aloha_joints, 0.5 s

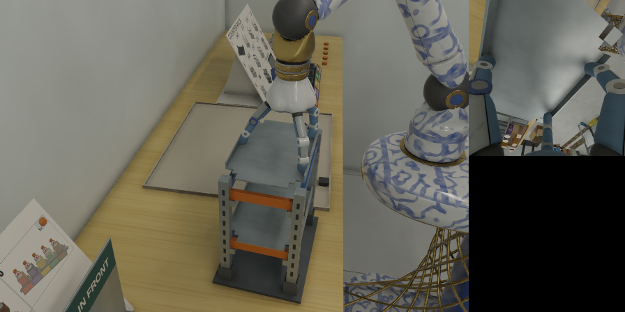R joints -8 27 46 86 -18 76 -118, 412 313 289, -2 1 -100, -99 10 2, 141, tips 0 -91 142, 62 37 145, -62 38 144. Torso joints 588. Base. Camera 367 1050 749, 17 -82 -55, -98 -20 0
[-0.137, 0.464, 0.811, 1.505, -0.319, 1.323, -2.064, 0.99, 0.000, -0.091, 0.142, 0.062, 0.037, 0.145, -0.062, 0.038, 0.144, 0.588, 0.000, 0.000, 0.000]

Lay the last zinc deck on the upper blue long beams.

[-0.116, 0.482, 0.841, 1.535, -0.347, 1.292, -2.042, 1.00, 0.000, -0.113, 0.127, 0.068, 0.052, 0.140, -0.068, 0.052, 0.140, 0.588, 0.000, 0.000, 0.000]
